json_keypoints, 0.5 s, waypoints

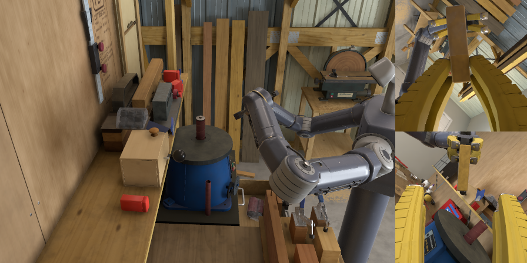R 533 54 1290, -21 92 33, 76 -6 64, 95. L 477 153 1370, 26 -88 -40, 75 -8 66, 22. Camera 60 1378 1972, 44 -75 -50, -87 -50 -1
{"right": {"points": [558.0, -56.3, 1249.8, 488.9, 57.4, 1252.9, 577.0, 50.4, 1327.0]}, "left": {"points": [446.8, 258.1, 1418.3, 493.0, 150.9, 1383.6, 461.9, 154.4, 1356.3]}}

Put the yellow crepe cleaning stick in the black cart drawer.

{"right": {"points": [557.9, -55.8, 1248.5, 489.1, 58.0, 1252.6, 577.2, 50.5, 1326.2]}, "left": {"points": [451.4, 229.1, 1404.0, 489.1, 120.8, 1366.8, 471.6, 122.3, 1351.9]}}
